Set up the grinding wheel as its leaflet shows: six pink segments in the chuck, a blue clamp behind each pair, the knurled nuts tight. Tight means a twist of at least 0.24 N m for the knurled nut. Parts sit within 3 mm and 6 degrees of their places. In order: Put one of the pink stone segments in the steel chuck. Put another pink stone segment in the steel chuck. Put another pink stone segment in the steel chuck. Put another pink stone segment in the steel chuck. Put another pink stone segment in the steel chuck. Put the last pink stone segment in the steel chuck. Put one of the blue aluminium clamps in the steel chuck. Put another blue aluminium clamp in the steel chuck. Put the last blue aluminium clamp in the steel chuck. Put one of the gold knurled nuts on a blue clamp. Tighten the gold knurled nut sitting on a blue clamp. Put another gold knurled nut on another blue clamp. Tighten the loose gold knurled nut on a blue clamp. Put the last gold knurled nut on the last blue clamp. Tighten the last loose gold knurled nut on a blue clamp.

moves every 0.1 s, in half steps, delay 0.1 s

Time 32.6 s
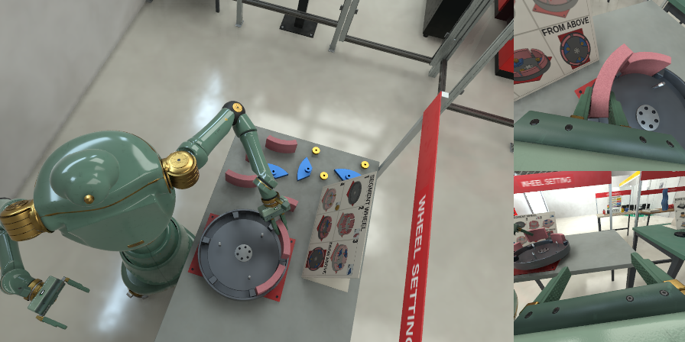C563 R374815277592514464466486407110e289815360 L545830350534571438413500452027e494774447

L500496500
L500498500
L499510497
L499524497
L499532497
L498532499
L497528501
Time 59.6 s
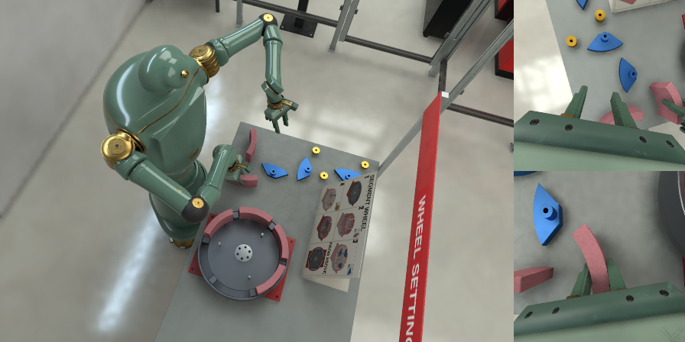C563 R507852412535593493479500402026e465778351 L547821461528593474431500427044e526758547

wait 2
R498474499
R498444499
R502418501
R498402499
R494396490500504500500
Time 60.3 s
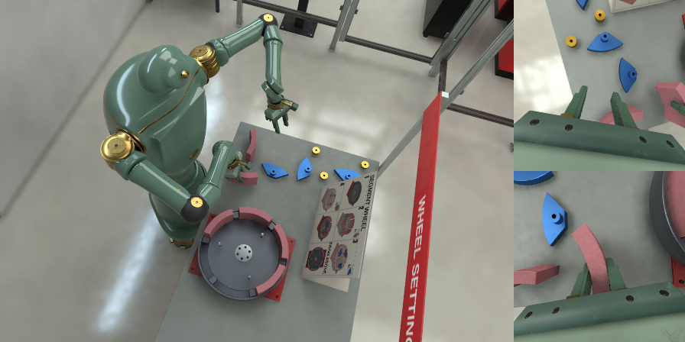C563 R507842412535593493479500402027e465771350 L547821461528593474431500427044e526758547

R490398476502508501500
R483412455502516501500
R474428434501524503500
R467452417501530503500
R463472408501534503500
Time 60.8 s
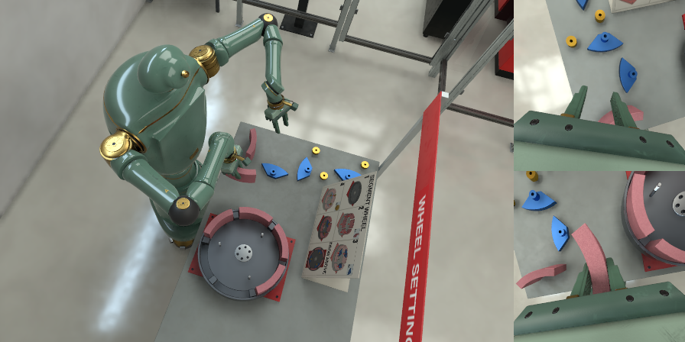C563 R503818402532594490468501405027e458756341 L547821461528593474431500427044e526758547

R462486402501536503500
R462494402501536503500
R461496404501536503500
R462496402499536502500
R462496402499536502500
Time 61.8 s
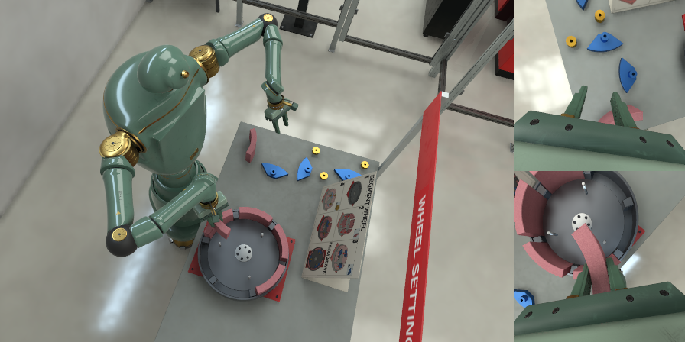C563 R481815349516595473416499446027e417755318 L547821461528593474431500427044e526758547

R464508410495534497500
R468522419495530497500
R476536435495524497500
R480548453496518498500
R489550474498510499500
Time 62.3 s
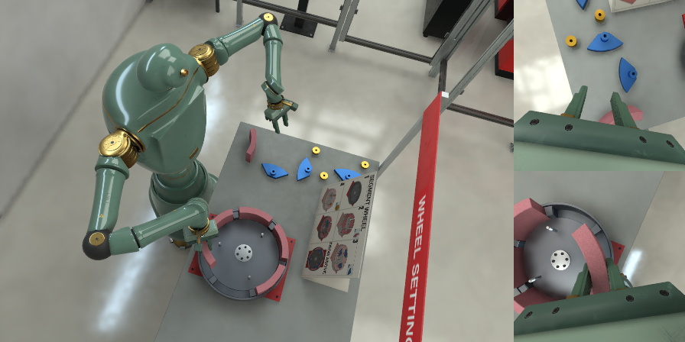C563 R472821326509594466404500472027e401758317 L547821461528593474431500427044e526757546

R495544488498504499500
R496526498
hold
hold
hold
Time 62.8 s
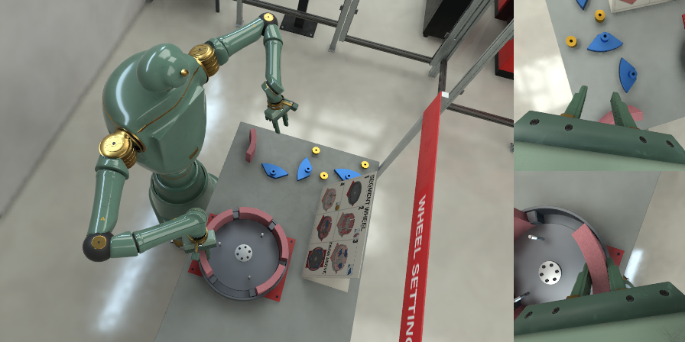C563 R471831322508593465403500477027e400763317 L547821461528593474431500427044e526757546

hold
hold
R502494501
hold
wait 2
R497510501500502500500
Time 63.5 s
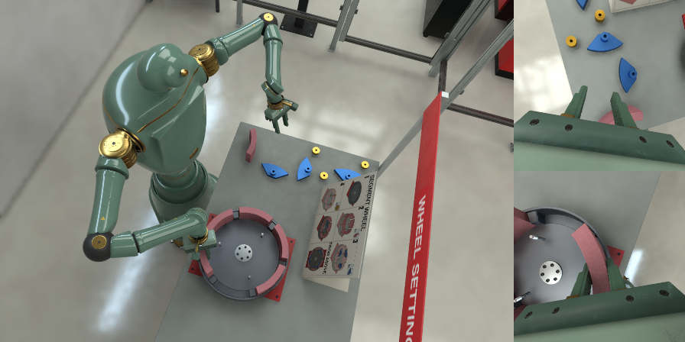C563 R471830322508593465403500477027e401763317 L547821461528593474431500427044e526757546

R496526500
R497532501
R498532504
R498528504
R499524502
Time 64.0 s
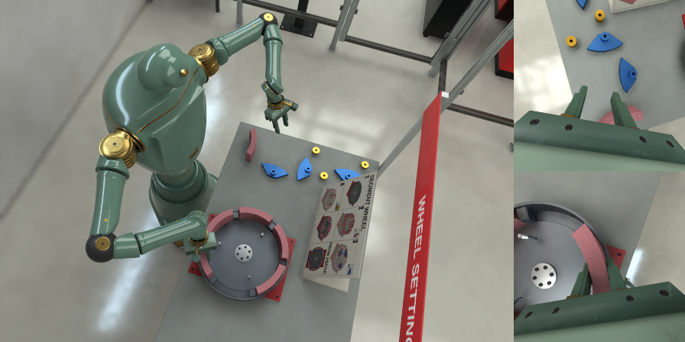C563 R471838322508593465403500478027e402766317 L547821461528593474431500427044e526757546

R499520502
R499514502
R499504502
hold
hold
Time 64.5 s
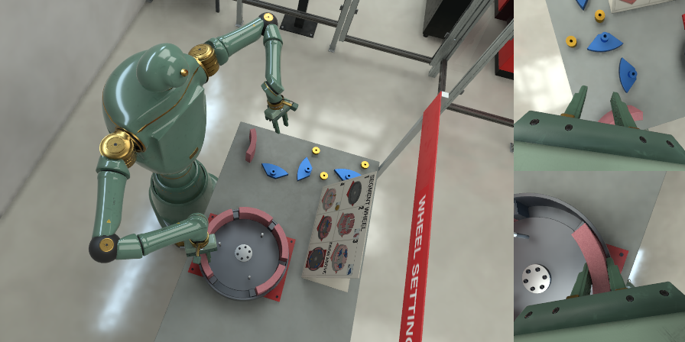C563 R471843322508593465403500478027e403768317 L547821461528593474431500427044e526757546

R497500501500500500517
hold
hold
R500500500
hold
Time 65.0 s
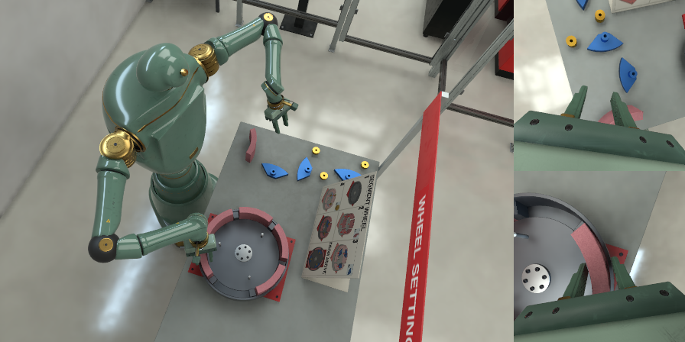C563 R470844322508593465403500478044e402768317 L547821461528593474431500427044e526757546

hold
hold
R499472502 L513498527500492500500
R502442505501498503500 L527498555500484500500
R507422524502488505500 L535498575500478500500
R514416546507474508516 L541500585500476500500
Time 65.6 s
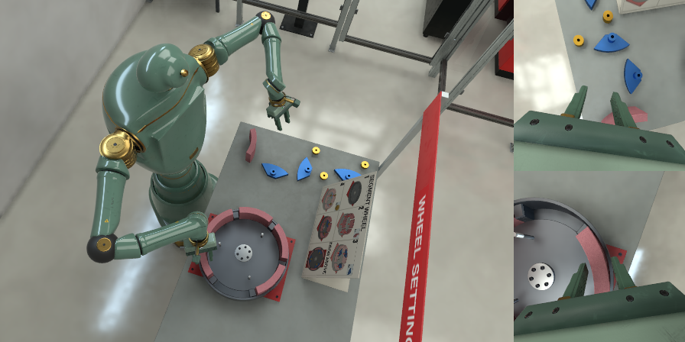C563 R471838322508593465403499477044e402766317 L550821467529593476436500423044e522759551

R523436571511458513500 L536500576500478500500
R532462592511446517500e557470503 L530500559500482500500
R537488601514440516500e572480509 L517500532500490500500
R536504606515438515500
R535512605516438513500
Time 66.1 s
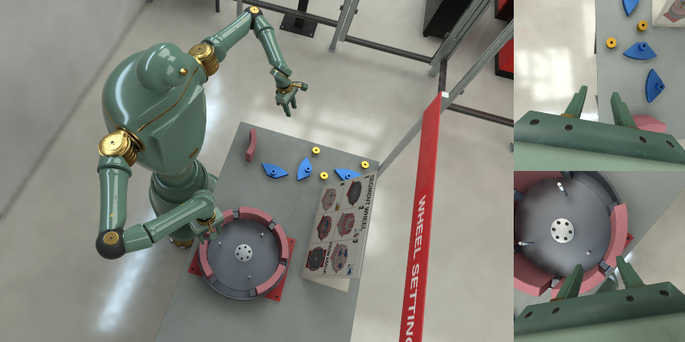C563 R478824343508597477421492439060e413758318 L559821485532593481450499413044e511762561

R536514606516436508500
R537514608517434507500
R535512607518436505500
R536512606517436502500
R537514608516436500500
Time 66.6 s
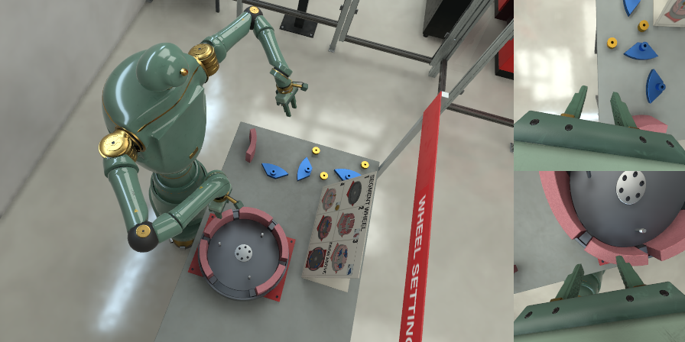C563 R488827372507600496471498404060e434760324 L559821485533593481450500413044e511762561

R537512608516436495500
R535512607517436493500
R536512606518436492500
R538512607517436489500
R537510608516436486500
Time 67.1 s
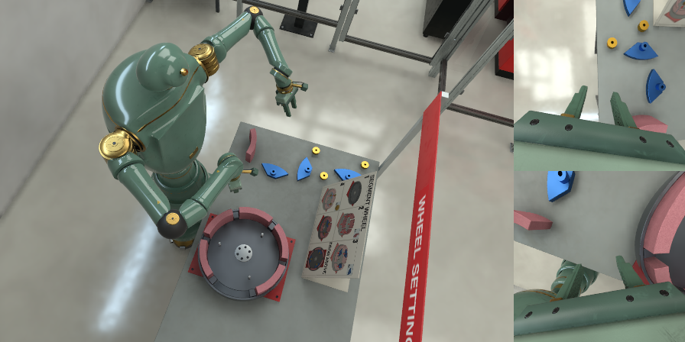C563 R499831401507599515532512406060e452766336 L559821485533593481450500413044e511762561

R537510608517438484500
R538510607519438481500
R535512607519438478500
R536510606517440477500
R536510606518442475500
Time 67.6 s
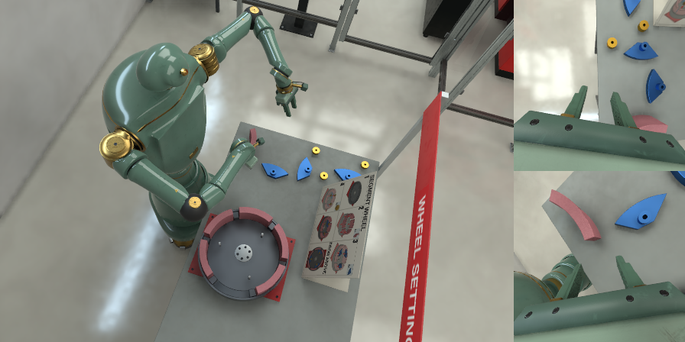C563 R509834431506594534581515444060e466772353 L559821485533593481450500413044e511762561

R535510600517446473500
R532508588514454474500
R519504553508472484500
hold
hold
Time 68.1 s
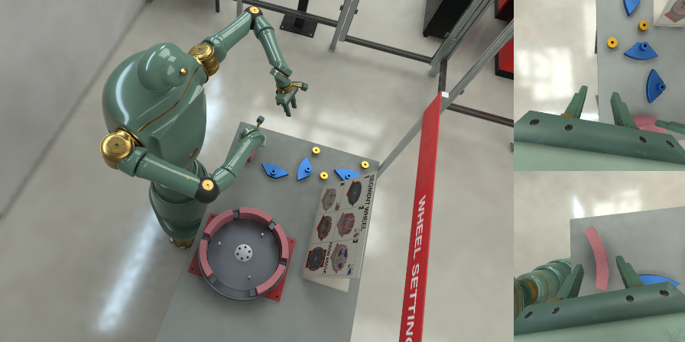C563 R517836454506588547599500486060e473778370 L559821485533593481450500413044e511762561

hold
hold
hold
hold
hold
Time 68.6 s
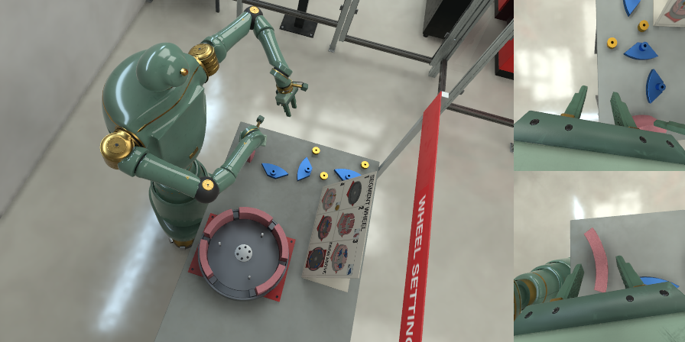C563 R518836454507588548599500487060e473778369 L559821485533593481450500413044e511762561

hold
R501522507e503522504 Le500514500
R503542515503502499500e502536513
R504550518
R504548518
R500546516
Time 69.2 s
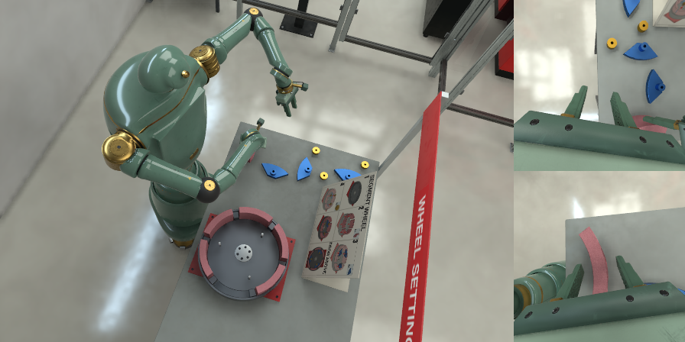C563 R519846457507587549599500486060e473784372 L559821484533593481450500413044e511764561

R500536513
R501522507
hold
hold
R498498499500500500460
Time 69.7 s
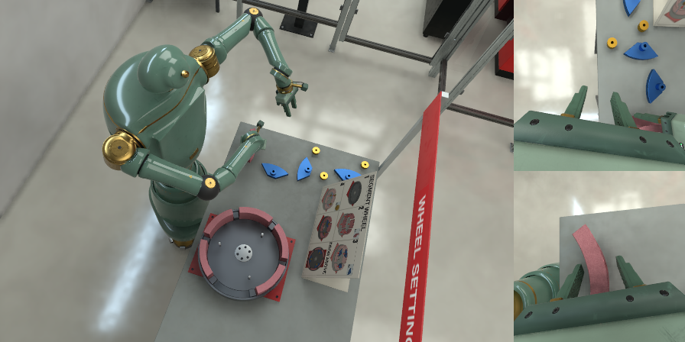C563 R519852460507587548599500486060e473789376 L559821485533593481450500413044e511764561

R500498500500500500460
R500498500500500500460
hold
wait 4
R500472500
R500442496
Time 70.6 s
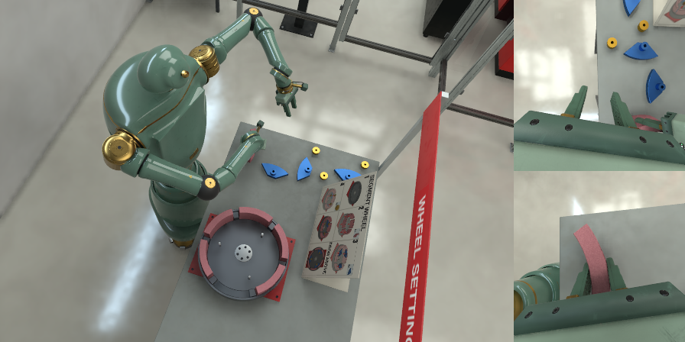C563 R519852459507587548599500486027e473789376 L559821485533593481450500413044e511764561

R498418483497504501500
R498406465496508503500
R500412441495514504500
R502430420495520504500
R504450404494524506500
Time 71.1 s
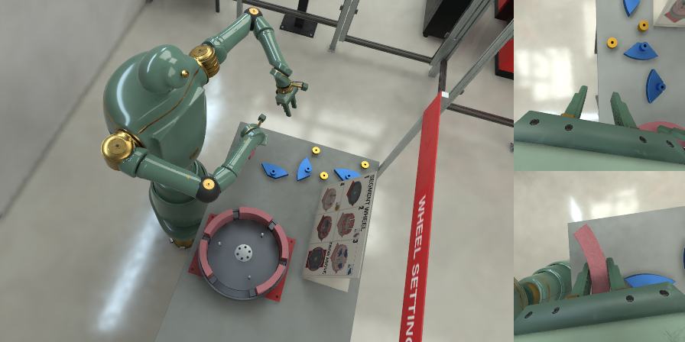C563 R519832452509589545598501479027e474776368 L559821485533593481450500413044e511764561

R503468397494526506500
R503478393493528505500
R502484390493528505500
R504484391493528505500
R504484391494530503500
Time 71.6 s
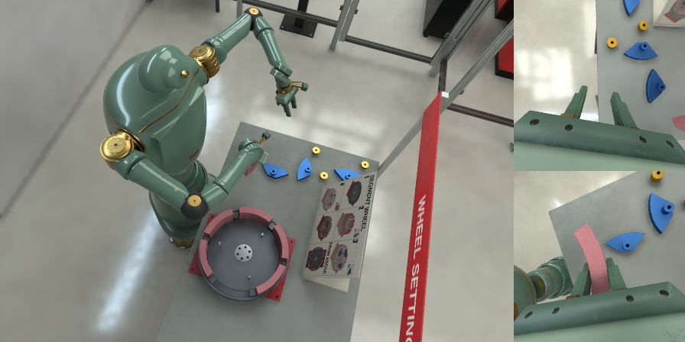C563 R520824424515592537590503456027e465767349 L559821485532593481450500413044e511764561

R502484390494530503500
R503486388494530503500
R501484392495530502500
R499484393496530500500
R495484391496530500500
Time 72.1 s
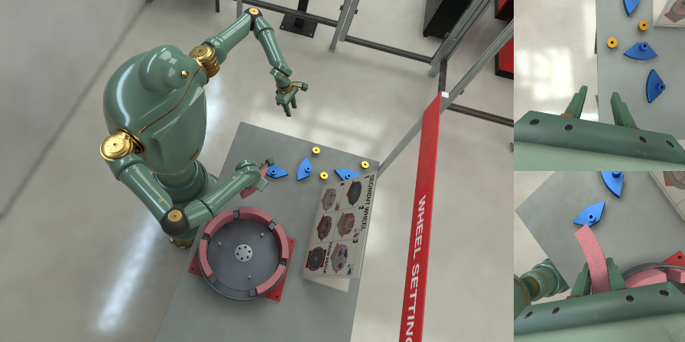C563 R521821394522594527574502432027e452763335 L559821485532593481450500413044e511764561

R492482392496532500500
R490482392496534500500
R486484395496532500500
R484484394496532498500
R480482394497534496500
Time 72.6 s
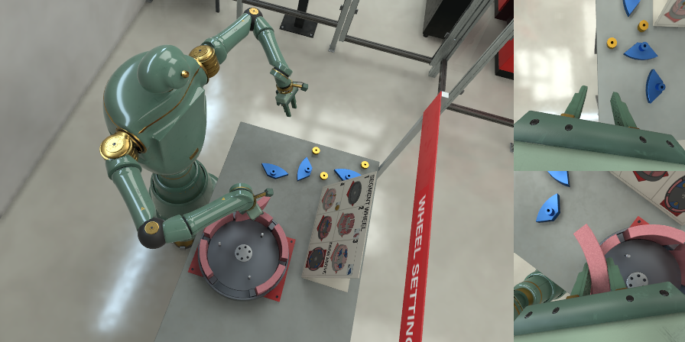C563 R518817364529595516550499413027e437760325 L559821484532593481450500413044e511764561

R477482395500536496500
R474482395498534495500
R472482396498536495500
R470482400499536493500
R469482397500536491500
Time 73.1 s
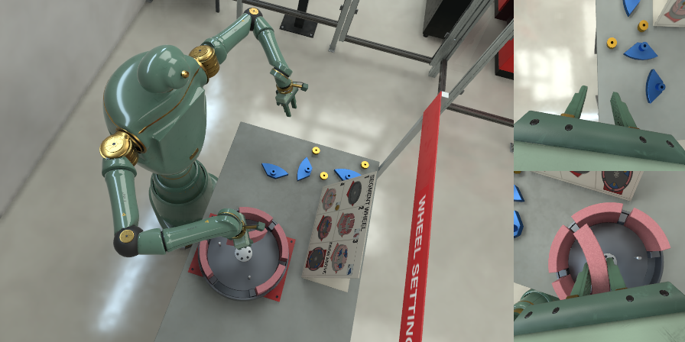C563 R512813334536593504518497402027e421759319 L559821484532593481450500413044e511764561

R468484399500534491500
R468490403500534491500
R469498409501532489500
R472518417503528490500
R476536430502524492500
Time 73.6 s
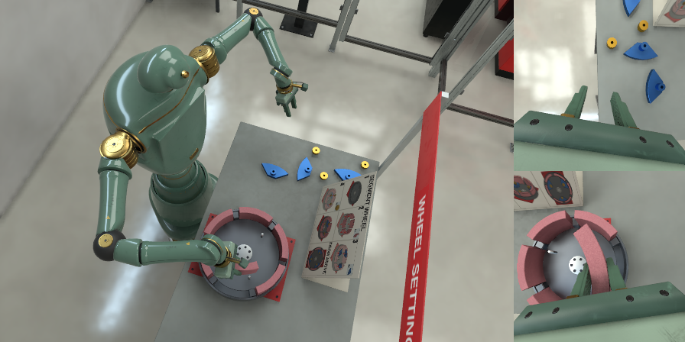C563 R503812307544590491485498401027e407761317 L559821484532593481450500413044e511764561

R483552452501518494500
R490560472500510496500
R493558487
R496550498500502500500
R498528504
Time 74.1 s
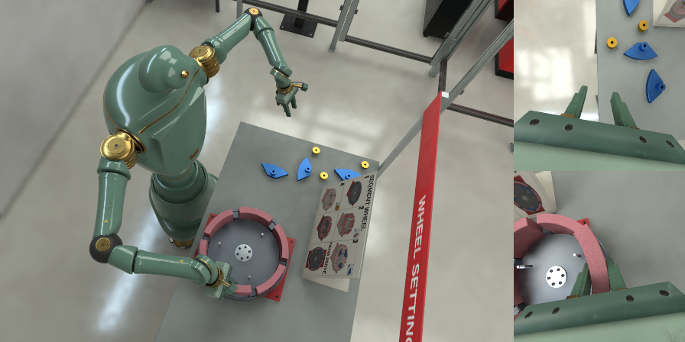C563 R499827294546587486471500404027e404768317 L559821484532593481450500413044e511764561

hold
hold
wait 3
R499494502
hold
R499494502
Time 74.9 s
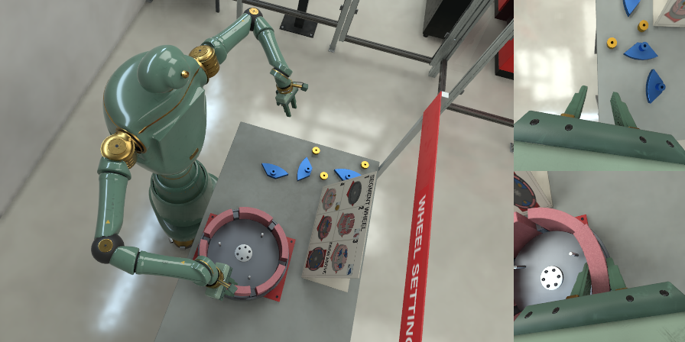C563 R499831294546588486471500404027e404770317 L559821484533593481450500413044e511764561

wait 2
R497514501498500499500
R496534500
R496544500
R498538499
R499530502
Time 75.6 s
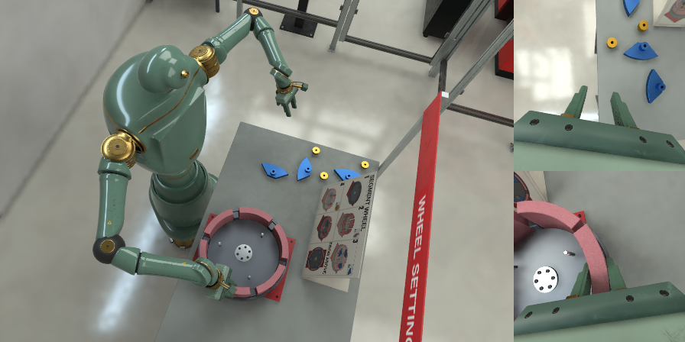C563 R499837294546587485471499404027e405772317 L559821484532593481450500413044e511764561

R499520502
R496508503
hold
hold
hold
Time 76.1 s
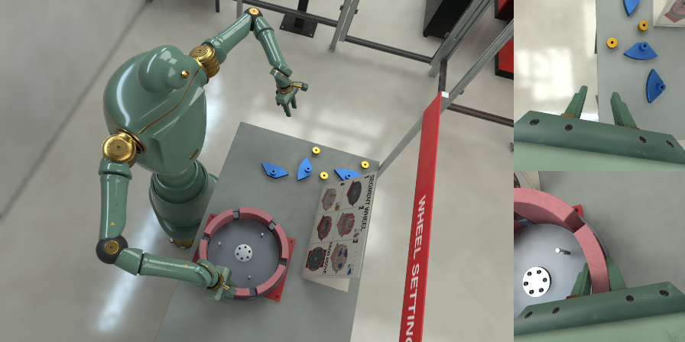C563 R499843294546587485471499404027e405775317 L559821484533593481450500413044e511764561

R500498500500500500517
hold
hold
hold
hold
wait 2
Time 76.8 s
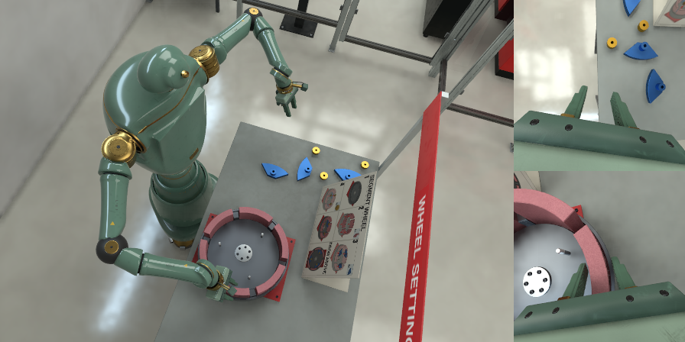C563 R499843294546587485471499404044e406775317 L559821485533593481450500413044e511764561

R499472502
R499442502
R502418510e491462495 L499498502
R507408522499496502516
R514414546498488504500
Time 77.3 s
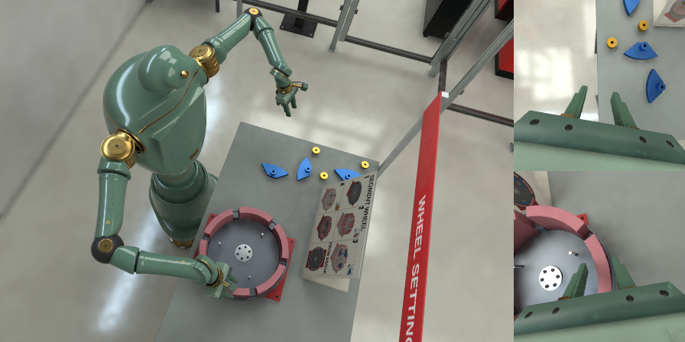C563 R499829295546587485471499404044e404770317 L559821485533593481450500413044e511764561

R520434572499482506500
R526464591501478507500
R531490603501476507500
R532508606499476506500
R532514606500476504500
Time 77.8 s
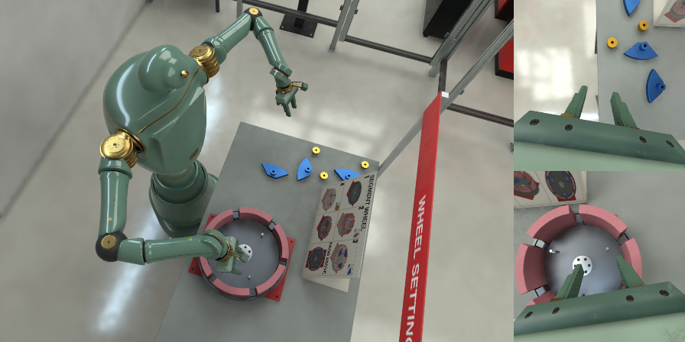C563 R506818318544590493489497401060e409764317 L559821485533593481450500413044e511764561

R529516606502474505500
R529518606502474505500e557498512
R530518605501474503500
R530516605501474503500
R530516605501476503500
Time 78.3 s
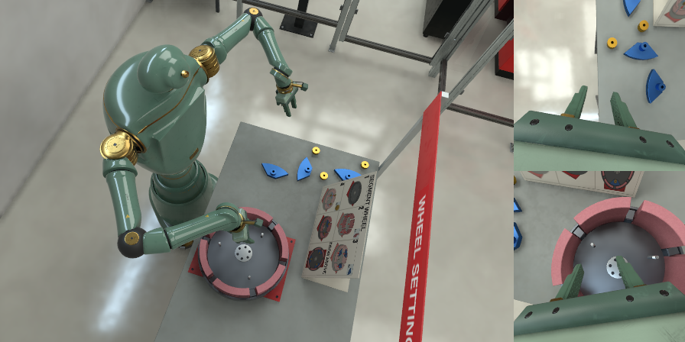C563 R515823347540591503514497401060e424765320 L559821485533593481450500413044e511764561

R530516605501476503500
R530516605502474501500
R529516602502474501500
R530516605502474501500
R529516606503474499500
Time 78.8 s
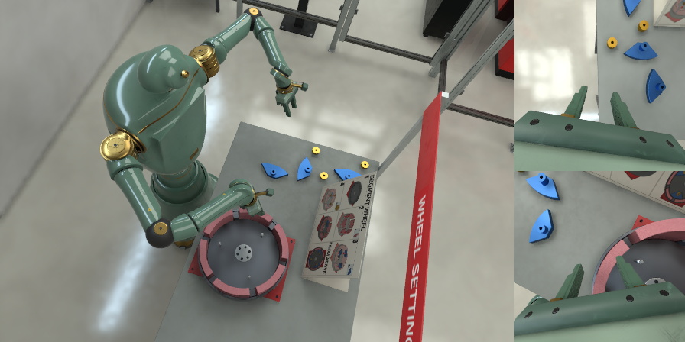C563 R524828376536592513537498407060e443768328 L559821485533593481450500413044e511764561

R530516605503476499500
R531514603502476496500
R529516602502476496500
R528520601504476497500
R529528599504476497500
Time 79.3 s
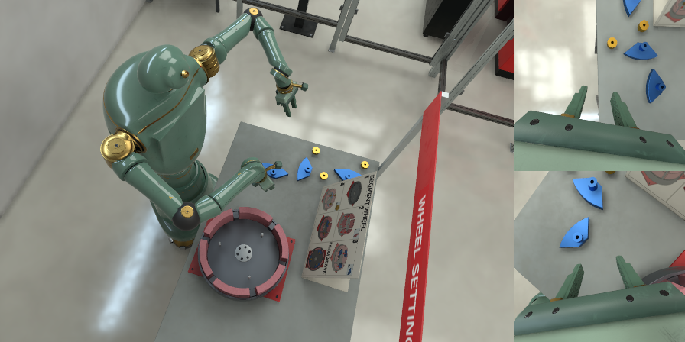C563 R533833405533592523558500419060e460772343 L559821485533593481450500413044e511764561

R527536589502478496500
R519542562502484496500
R508542532502492496500
R502528513
hold
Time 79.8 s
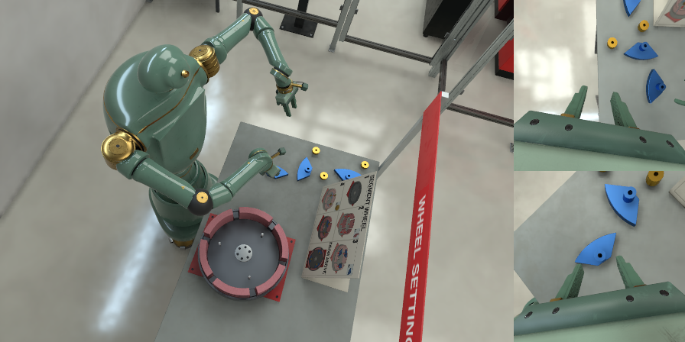C563 R538844423530591529570500428060e469780359 L559821485533593481450500413044e511764561

hold
hold
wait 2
R499500497
hold
hold
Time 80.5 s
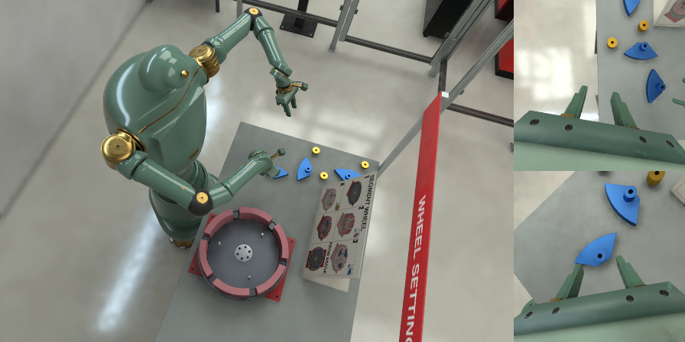C563 R538844422531591529570499428060e469781359 L559821485533593481450500413044e511764561

hold
R505516503
R510534507502500501500
R510544512
R511546513
R510540512
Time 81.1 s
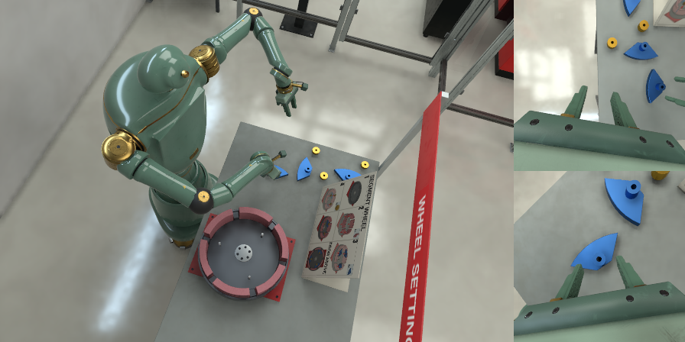C563 R540851424530591530570500428060e469785362 L559821485533593481450500413044e511764561

R507532508
R504518505
hold
hold
R498498499500500500460
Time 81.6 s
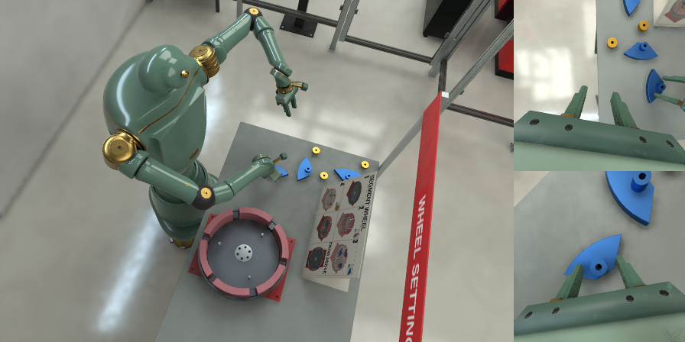C563 R542858426530591530570500428060e470789367 L559821485533593481450500413044e511764561

R500498500500500500460
R500498500500500500460
R500500500500500500475
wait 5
R499500502
hold
hold
R497472501
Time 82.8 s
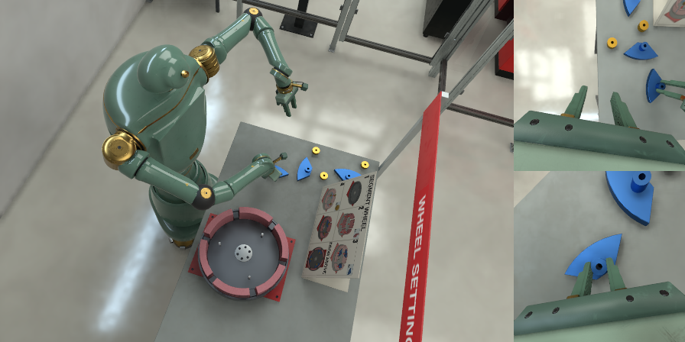C563 R542858426530591530570500428026e470789367 L559821485533593481450500413044e511764561

R497440501
R499414497
R498400495499502502500
R496394482500510504500
R490400468500518509500
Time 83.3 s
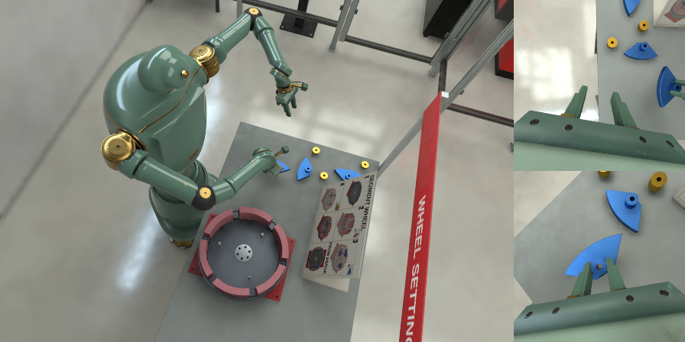C563 R542841425530591529569500428026e471779363 L559821485533593481450500413044e511764561

R485418440499532515500
R481436417499548520500
R478462405499556520500
R477482399498560521500
R477494399496560520500
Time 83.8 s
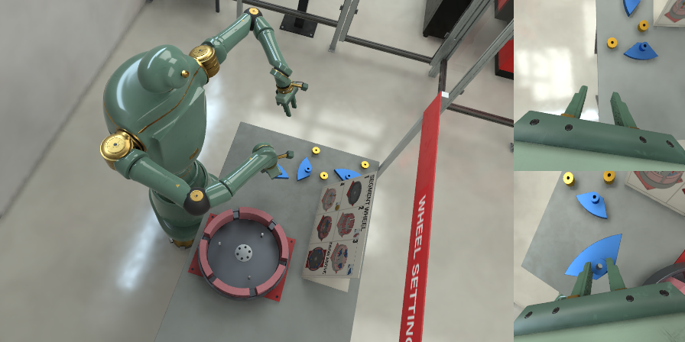C563 R537822408526595519539508408026e467764352 L559821485532593481450500413044e511764561

R477498399495560518500
R476500396492562514500
R476500396492562511500
R474500395492564511500
R476500396491564509500
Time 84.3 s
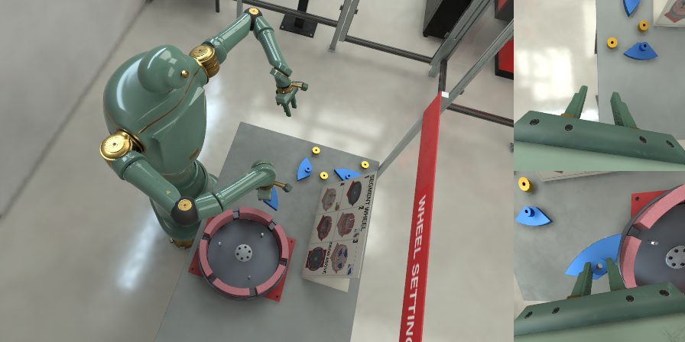C563 R531822380517599502481505402026e460760343 L559821485533593481450500413044e511764561

R475498398488562505500
R475498398486564504500
R475498398487562502500
R476498396487562500500
R476498396483564498500
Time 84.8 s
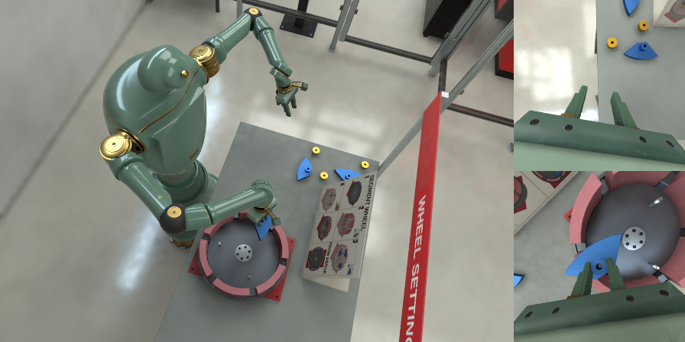C563 R524822352507599485429495430026e453758336 L559821485533593481450500413044e511764561

R475498398482562495500
R475498398481560492500
R475500398481560492500
R476504401481558490500
R478508406481554490500
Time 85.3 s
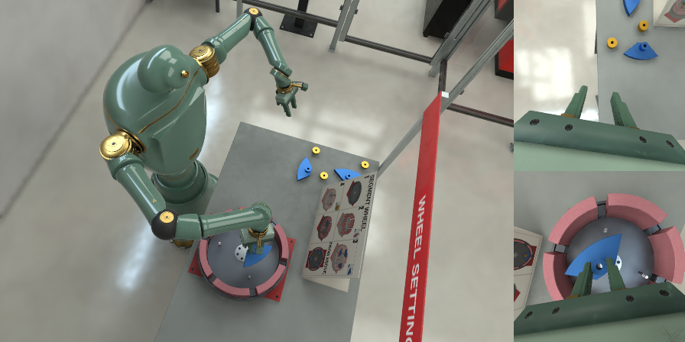C563 R517822324498595468402492482026e448758332 L559821485533593481450500413044e511764561

R483516430484542492500
R489522453489528492500
R494516477493514496500
R496504491496504498500
hold
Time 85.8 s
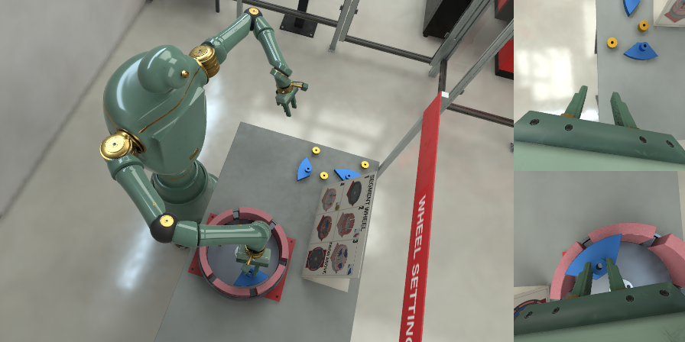C563 R513827307492591459401499517026e447762331 L559821485533593481450500413044e511764561

hold
R502514501
R504530500498500499500
R504536502
R500530500
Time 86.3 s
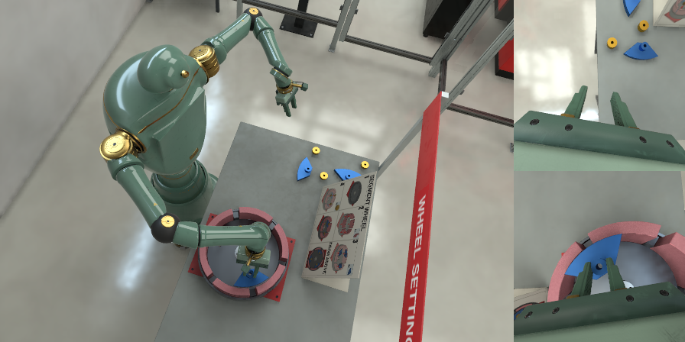C563 R514831307493590458401500517026e447764331 L559821485533593481450500413044e511764561

R497518501
hold
hold
hold
R499502502
R499508502498502499500
